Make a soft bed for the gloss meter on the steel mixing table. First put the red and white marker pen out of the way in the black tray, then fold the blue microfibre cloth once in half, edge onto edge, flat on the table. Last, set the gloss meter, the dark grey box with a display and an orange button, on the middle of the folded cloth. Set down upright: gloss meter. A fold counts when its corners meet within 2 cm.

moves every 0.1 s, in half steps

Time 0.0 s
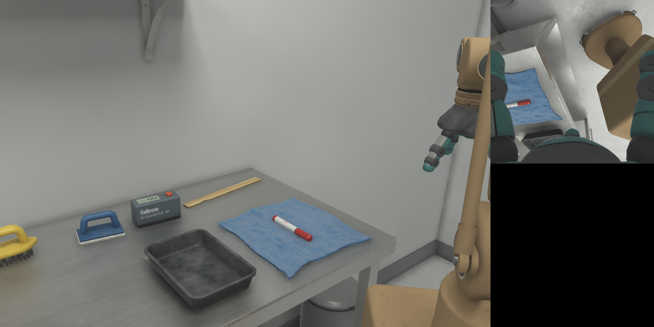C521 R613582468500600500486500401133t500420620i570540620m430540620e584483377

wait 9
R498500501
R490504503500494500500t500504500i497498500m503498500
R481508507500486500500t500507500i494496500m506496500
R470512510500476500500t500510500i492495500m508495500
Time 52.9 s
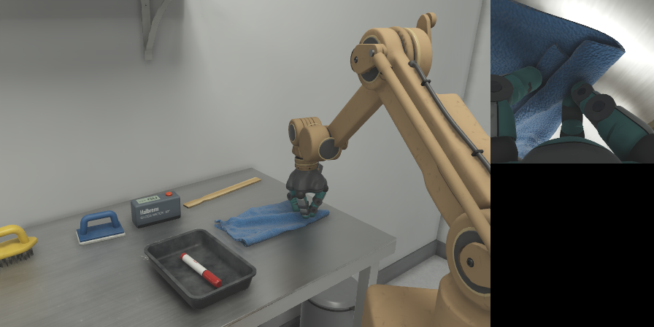C521 R542637513507599488552486416023t500455620i509505620m491505620e560526435

hold
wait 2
Rt500510500
Rt500516501
Rt500516500
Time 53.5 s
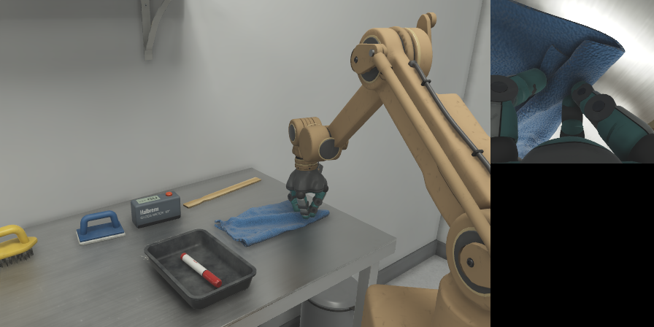C521 R542637513507599488552486416018t500462621i509505620m491505620e560526435

Rt500511499
Rt500506499
hold
hold
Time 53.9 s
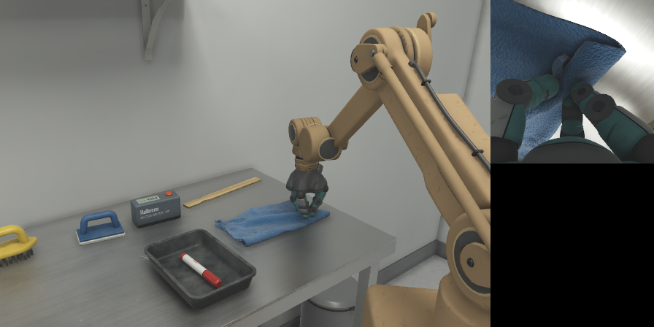C521 R542637513507599488552486416011t500473620i509505620m491505620e560526435

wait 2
Rt500504500i497498498m503498498
R499500502t500506499i496498497m504498497
Rt500506500
R499500502t500505500m503498498
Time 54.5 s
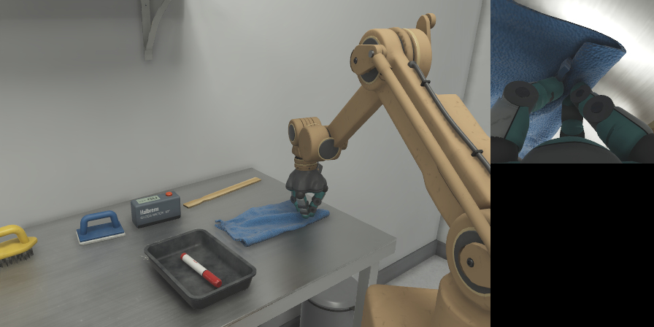C521 R542637513507599488552486416006t500479620i508505619m492505619e559526435

R499500502t500505500
R499500502t500506500i498499499
R499500502t500506500i501501501
R499500502t500506500
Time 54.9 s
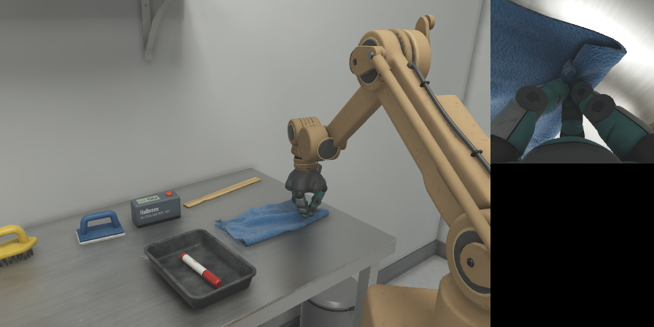C521 R541637514507599488552486416003t500485620i509505620m492505619e559526436

R499500502t500506499
Rt500506498
Rt500503499
hold
Rt500505498i495497497
Rt500508496i492495494m507496495
Rt500498501i499499499m499500500
